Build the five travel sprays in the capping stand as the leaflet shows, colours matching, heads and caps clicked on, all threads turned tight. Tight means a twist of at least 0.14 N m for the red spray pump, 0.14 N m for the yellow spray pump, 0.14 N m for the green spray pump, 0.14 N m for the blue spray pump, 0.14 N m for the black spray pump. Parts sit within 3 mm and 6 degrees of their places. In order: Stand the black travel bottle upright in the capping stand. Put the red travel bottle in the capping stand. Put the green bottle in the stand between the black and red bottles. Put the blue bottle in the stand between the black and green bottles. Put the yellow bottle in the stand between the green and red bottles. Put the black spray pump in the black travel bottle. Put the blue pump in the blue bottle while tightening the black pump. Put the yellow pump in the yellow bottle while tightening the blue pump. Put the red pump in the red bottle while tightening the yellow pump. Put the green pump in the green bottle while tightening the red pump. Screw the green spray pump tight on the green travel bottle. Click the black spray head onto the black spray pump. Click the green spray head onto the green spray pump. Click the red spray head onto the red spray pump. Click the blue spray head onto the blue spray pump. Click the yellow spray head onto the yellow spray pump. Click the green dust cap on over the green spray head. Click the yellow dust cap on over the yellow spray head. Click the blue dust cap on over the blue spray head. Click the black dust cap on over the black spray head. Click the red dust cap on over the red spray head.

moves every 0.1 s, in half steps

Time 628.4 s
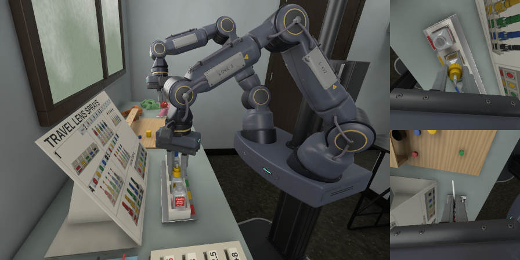C522 R467559451511596474592500539002e529476495 L490582367500600500409500542026e554484390

L504502498500618500500
L502502498500622500500e501494462
L502502498500618500500
L502502498498618500500
L502502498498620500500
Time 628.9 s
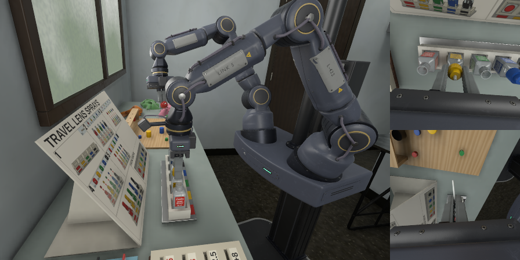C522 R467559451511596474592500539002e529476495 L490582367500600500494500600026e556482379

L502502498500618500500
L502502498500620500500
L502502498500618502500
L502502498500620502500
L502502498500618500500e500508468
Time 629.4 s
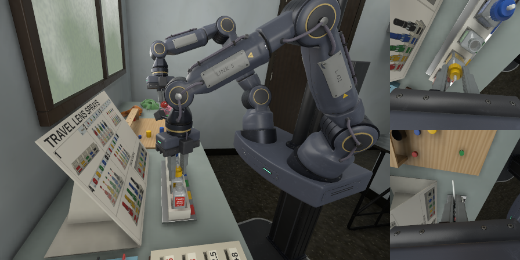C522 R467559451511596474592500539002e529476495 L491582367500600500585499553026e557482367

L502502498498620500500
L502502500500618502500
L502502500500618502500
L502502500500620500500
L502502500500620500500
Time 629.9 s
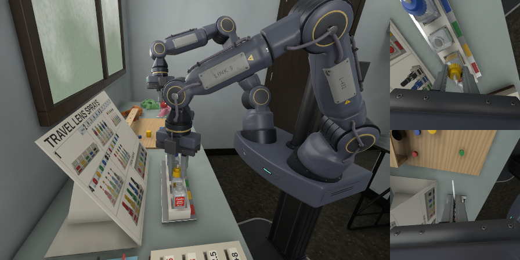C522 R467559451511596474592500539002e529476495 L490583367501600499587499451026e558484358

L502504500500622500500
L502502500500616502500
L502502500502608500500e499512474
L502504500502596500510
L502502500500558500508
